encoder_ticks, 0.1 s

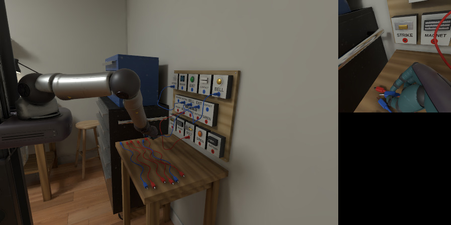R joints 38 84 51 100 -28 -10 3, 563 187 59, -8 71 -70, 99 10 -1, 1, tips 16 35 124, 16 57 126, 7 44 67, -10 40 59, -21 40 53. Torso joints 728. Base. Camera 200 -785 456, 46 86 -23, 89 -46 4
2484,3007,2626,3189,1728,1936,2088,1,16,35,124,16,57,126,7,44,67,-10,40,59,-21,40,53,728,0,0,2048

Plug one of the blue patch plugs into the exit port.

2438,2880,2553,3341,1901,1719,2123,0,16,46,121,17,47,122,7,44,64,-10,41,58,-21,41,52,728,0,0,2048
